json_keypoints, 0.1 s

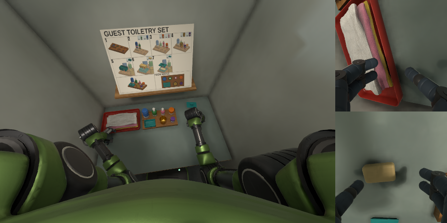R 466 -219 870, 10 2 -99, -15 99 1, 90, tips 0 -54 145, 12 53 146, -12 53 146. L 361 417 894, 51 -15 -85, -82 23 -53, 43, tips 0 31 146, 12 -29 146, -12 -30 147. Base. Head 0 60. Camera 99 1 1711, 50 0 -87, 0 -100 0
{"right": {"points": [454.0, -221.1, 989.2, 474.3, -272.9, 869.6, 458.3, -164.5, 870.2], "thumb": [0.0, -53.6, 145.0], "index": [11.5, 53.0, 146.5], "middle": [-11.5, 53.1, 146.3]}, "left": {"points": [299.9, 434.2, 995.6, 335.0, 424.1, 877.0, 386.7, 409.3, 910.5], "thumb": [0.0, 31.1, 145.7], "index": [11.5, -29.3, 146.3], "middle": [-11.5, -29.5, 146.5]}, "base": [0.0, 0.0, 0.000], "head": [0.002, 1.051]}

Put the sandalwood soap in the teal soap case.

{"right": {"points": [458.4, -243.4, 989.6, 479.0, -295.7, 870.4, 463.2, -187.8, 870.2], "thumb": [0.0, -53.4, 145.1], "index": [11.5, 52.4, 146.5], "middle": [-11.5, 52.9, 146.4]}, "left": {"points": [299.9, 434.1, 995.6, 334.9, 424.1, 876.9, 386.8, 409.2, 910.6], "thumb": [0.0, 31.6, 145.7], "index": [11.5, -29.1, 146.2], "middle": [-11.5, -30.1, 146.5]}, "base": [0.1, -0.1, 0.000], "head": [0.004, 1.051]}
